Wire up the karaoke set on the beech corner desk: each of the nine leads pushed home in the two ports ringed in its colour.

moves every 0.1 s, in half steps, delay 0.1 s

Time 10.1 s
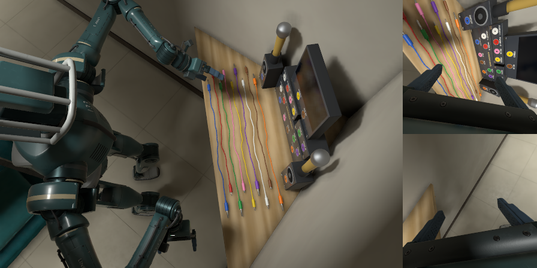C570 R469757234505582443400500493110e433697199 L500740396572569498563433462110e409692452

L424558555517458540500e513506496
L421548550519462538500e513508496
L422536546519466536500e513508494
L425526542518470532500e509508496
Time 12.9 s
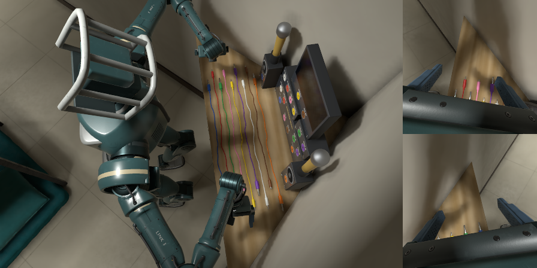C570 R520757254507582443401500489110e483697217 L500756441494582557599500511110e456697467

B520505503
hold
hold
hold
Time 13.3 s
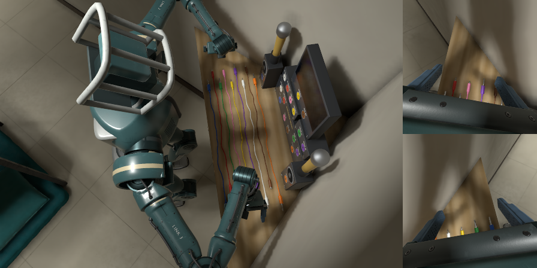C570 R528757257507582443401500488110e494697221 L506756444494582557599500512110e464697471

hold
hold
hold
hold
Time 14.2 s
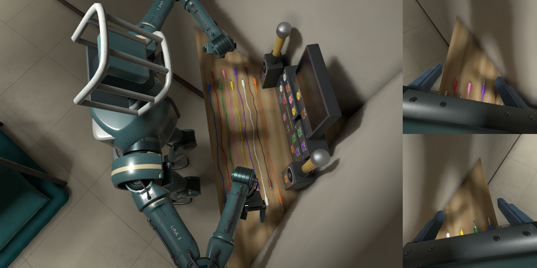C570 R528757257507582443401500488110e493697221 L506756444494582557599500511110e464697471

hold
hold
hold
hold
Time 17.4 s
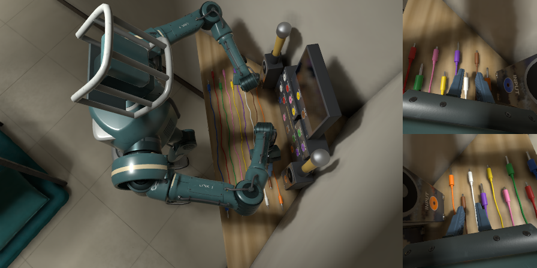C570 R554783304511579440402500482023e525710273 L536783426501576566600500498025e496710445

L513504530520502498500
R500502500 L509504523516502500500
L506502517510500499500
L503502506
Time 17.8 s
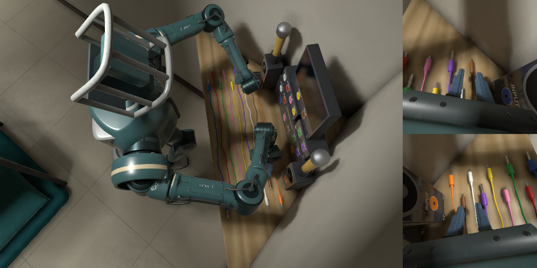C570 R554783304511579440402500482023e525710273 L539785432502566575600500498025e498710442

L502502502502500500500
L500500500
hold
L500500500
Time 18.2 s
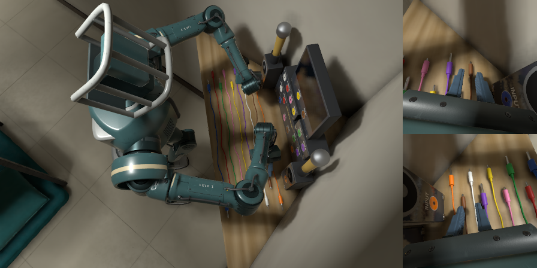C570 R554783304511579440402500482023e525710273 L539785433502564577600500498025e499711442

R505506495494500499500 L501506506
R511512489488502499500 L504512515
R518522484480506498500 L505522525500498500500
R522528481474506497500 L506526531
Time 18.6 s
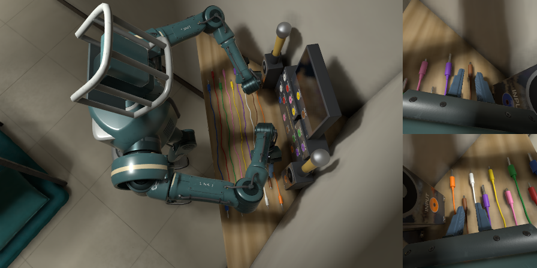C570 R555785303511575435401500483023e525711275 L540786435501564577600500498025e498711442

R522530481476506497500 L507528529500498498500
R516528484484504498500 L504524521
R509524489492502497500 L501520510
R503520494 L500518504
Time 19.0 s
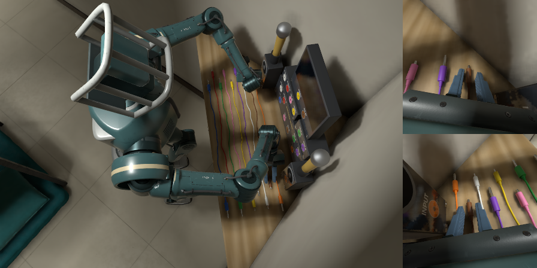C570 R559791299509565424401499487023e524717283 L541792440501564577600499499025e497714443

R500514498 L500516502
R500510498 L502510500
R500506500 L502504500
hold
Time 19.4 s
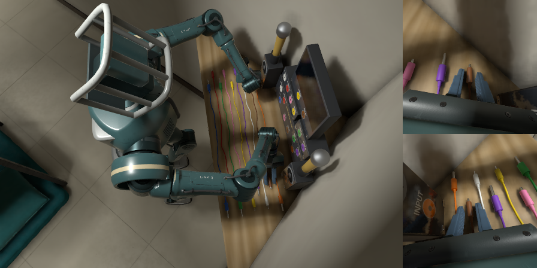C570 R559793298510564424401500487023e524719284 L541794440501564577600499499025e497716442

R500504500500500502500 L502506500498500500497
hold
hold
L502506500500500500500
hold
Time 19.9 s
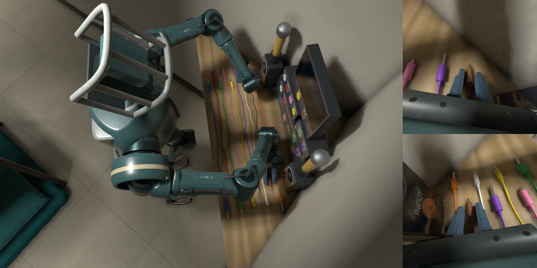C570 R559793298510564424401500487023e524719284 L541794440501564577600500499022e497716442

hold
hold
R500504500500500500476 L500504500498500500479
hold
hold
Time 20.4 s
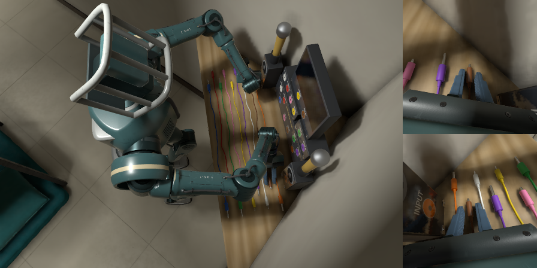C570 R559793298510564424401500487023e524719284 L541794440501564577600500500018e497716442

hold
R498504500502500502500
hold
hold
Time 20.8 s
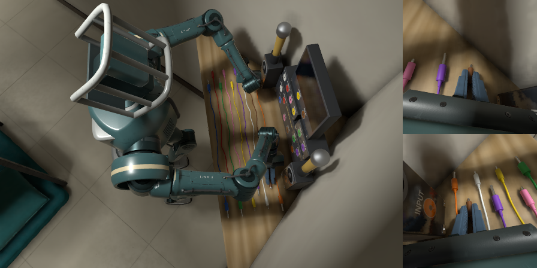C570 R560793299510564424401500487010e524719284 L540794440501564577600500500011e497716442

R494496499500496502500 L500496502498504500500
R490486499500492502500 L496486500498510500500
R484472500500484500500 L492472497500516500500
R479462506500476500500 L489462493502524500500
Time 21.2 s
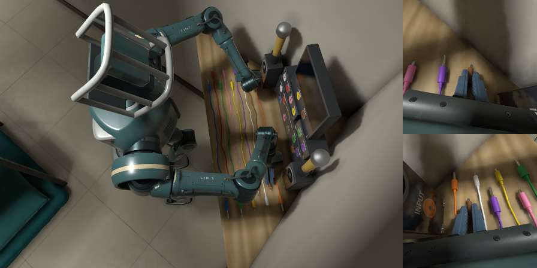C570 R558791299513564424401500483010e524718283 L540792440504565576600499495011e497714444

R476458513500470500500 L488456484500530500500
R477458525500466502500e506458487 L489456477500534500500e487458525
R478462536500464502500 L490458467500536500500
R481466544500464500500 L493464461500538500500
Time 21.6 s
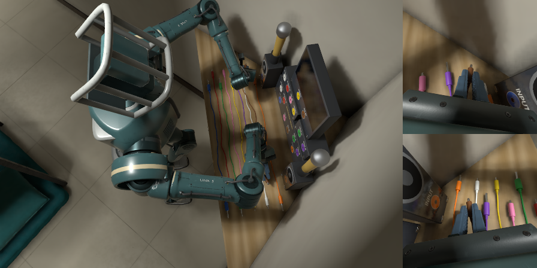C570 R553783302530564429408499461010e525711278 L538783436521564574596499473011e494708449

R484472550500462500500 L495466457500538502500
R486476553500462500500 L495466455500538500500
R490482553500462502500 L497464455500536500500
R495486556500462500500 L499462458500536500500
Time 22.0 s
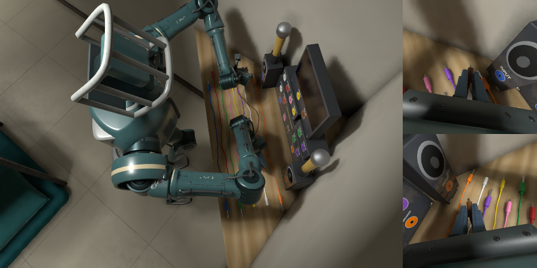C570 R550777313548564440422499438010e526705281 L536776427540564565585500448011e492702451

R503494559502464500500 L501460460500538500500
R507500559502464500500 L500462462500538500500
R509504561500462502500 L500460462500538500500
R509504561500462500500e501486528 L500460462500538500500
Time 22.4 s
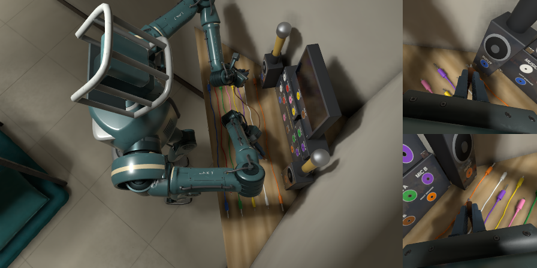C570 R551776325562564455441499419010e526703285 L537768419556564552568500427011e490696453

R511504562500462500500 L501460460500538500500
R511504562500462500500 L501458460500538500500e476484519
R511504562502462500500 L501456460500538500500e473482523
R511508562502462500500 L499460460500538500500
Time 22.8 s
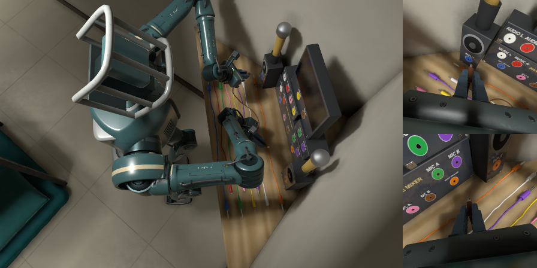C570 R553777338572564473465499406010e526701291 L537759410568565535545500411011e486692457

R518514554500464502500 L499462462500536500500
R528518550500466500500 L499462462500534500500
R541524541502468500500 L498468468500530500500
R548530534502468500500 L499476476500524500500
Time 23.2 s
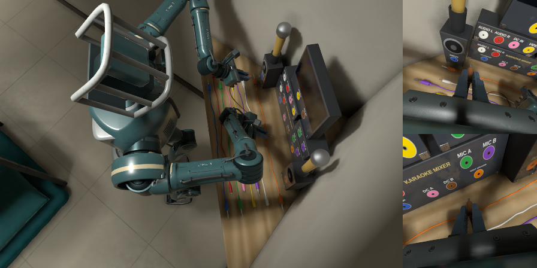C570 R558780349576564492490499400010e526700294 L536751402574565517521501402011e480687461

R552528524500472500500e502522484 L500484484500514500500
R548526518500478500500e501534476 L499492490500508500500e493492505
R537520512502486500500 L500496496
R525512507502490500500
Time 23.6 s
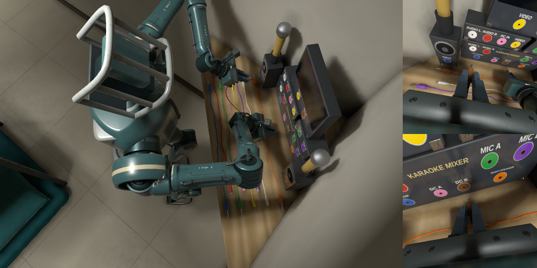C570 R568785354576565505508499400010e526705292 L536748399576565509511501401011e477686462

R510510503
hold
hold
hold
hold
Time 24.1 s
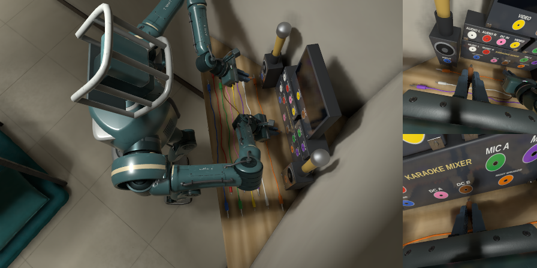C570 R570787355576565508512499401010e526706290 L536748399576565509512501401011e477685462

R502500500
R506498503
R508498503
R508498503
R508498503
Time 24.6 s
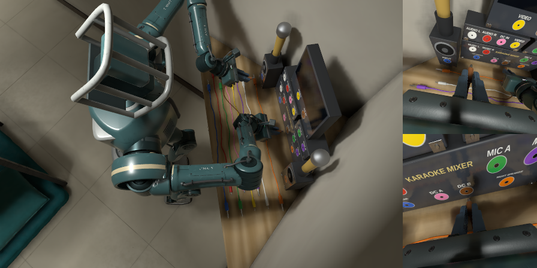C570 R571786355576565508511499401010e526706291 L536748399576565509512501401011e477685462

R510498503
R510496503
R508496501
R510498501
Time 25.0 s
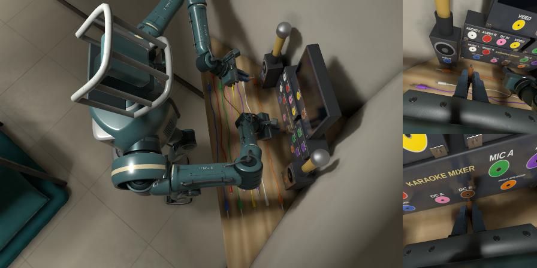C570 R573786356576565508511499401010e526706291 L536748399576565509512501401011e477685462

R512500501
R512500501
R510500501
R510500501
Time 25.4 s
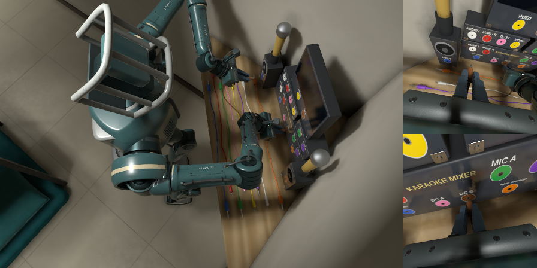C570 R575786356576565508512499401010e526706291 L536748399576565509512501401011e477685462

R512500501
R516500502 L500500500
R518500500
R520500500
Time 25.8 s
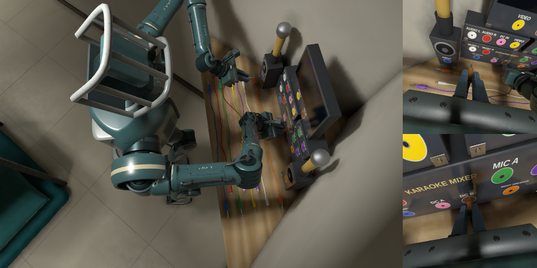C570 R576786356575565508511499401010e526706292 L536748399576565509512501401011e477685462

R524500499
R528500499
R530498500
R526498499
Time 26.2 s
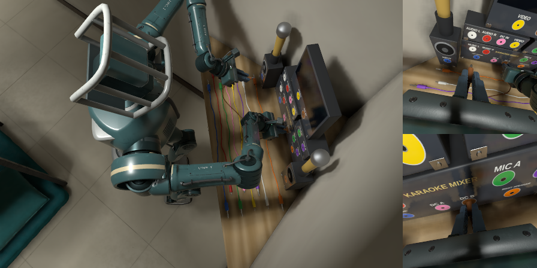C570 R578786356575566508512499401010e526706292 L536748399576564509512501401011e477685462

hold
hold
R514498500
R504498500500500496514
R502498500
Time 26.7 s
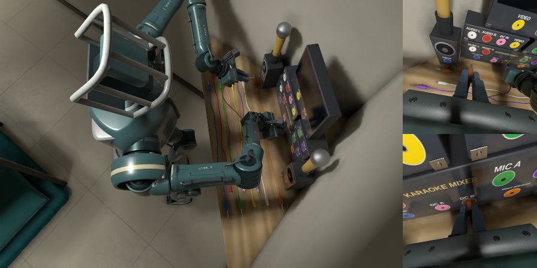C570 R578786356575566508512499401011e526706292 L536748399576565509512501401011e477685462

R496502500500500498500
hold
R496500500
R490496499
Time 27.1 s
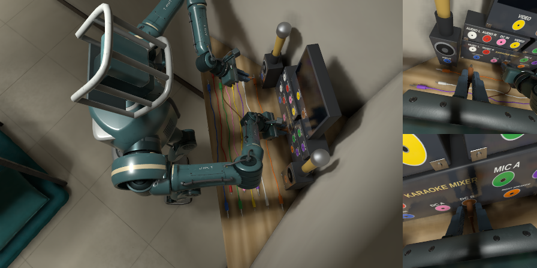C570 R578785356576565508512499401024e526706292 L536748399576565509512501401011e477685462

R478488495
R461478489500502500500 L500500496
R444470479500504500500 L501500492
R432464466500506500500 L505498476
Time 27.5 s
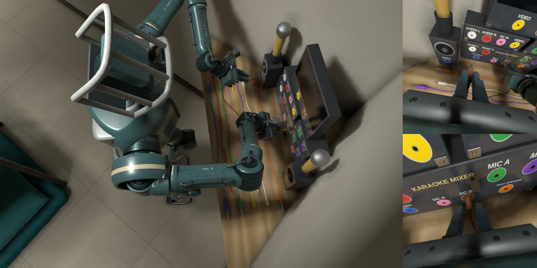C570 R572782355576565508511499401024e526704290 L536748399576565509512501401011e478685462

R429460451500508498500 L509494459
R435464434500512498500 L514492435
R447470417500514500500e496470449 L518492418
R461478405498514500500e493470439 L520490402498500500500e579488411
